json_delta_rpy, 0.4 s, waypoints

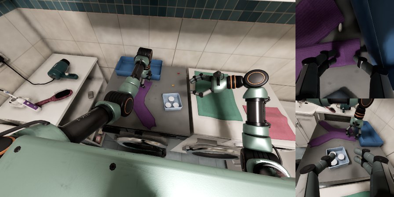R 518 -172 1034, 17 83 -53, 98 -8 19, 46, tips 0 -32 145, 12 30 147, -12 30 147. L 635 102 877, -1 0 -100, 87 -48 -1, 41, tips 0 30 146, 12 -28 146, -12 -28 146. Base. Head 9 57. Camera 124 9 1482, 53 8 -84, 15 -99 0

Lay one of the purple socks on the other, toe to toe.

{"right": {"position": {"x": -0.9, "y": -0.3, "z": 0.3}, "grip": 0.37, "thumb": {"thumb_x": 0.0, "thumb_y": 0.4, "thumb_z": -0.5}, "index": {"index_x": 0.0, "index_y": 0.9, "index_z": -0.1}, "middle": {"middle_x": 0.0, "middle_y": 0.9, "middle_z": -0.1}}, "left": {"position": {"x": -0.3, "y": -0.4, "z": -14.5}, "rotation": {"roll": -0.1, "pitch": -0.3, "yaw": 0.0}, "thumb": {"thumb_x": 0.0, "thumb_y": -0.2, "thumb_z": 0.0}, "index": {"index_x": 0.0, "index_y": -0.6, "index_z": 0.4}, "middle": {"middle_x": 0.0, "middle_y": -0.6, "middle_z": 0.3}}, "base": {"forward": -0.2, "left": 0.1, "turn_left": 0.0}, "head": {"pan": -0.1, "tilt": 0.0}}
